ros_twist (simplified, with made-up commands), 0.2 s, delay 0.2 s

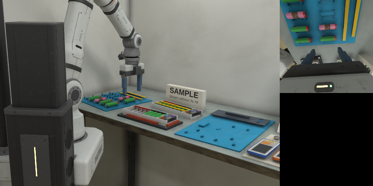R 438 -205 897, -1 -1 -100, 73 -68 0, 77. Camera -1035 -352 1257, 97 7 -25, 8 -100 1

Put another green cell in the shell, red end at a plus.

twist: {linear: {x: 0.021, y: 0.009, z: -0.001}, angular: {x: 0.00, y: 0.00, z: -0.01}}
gripper: {position: 0.077}
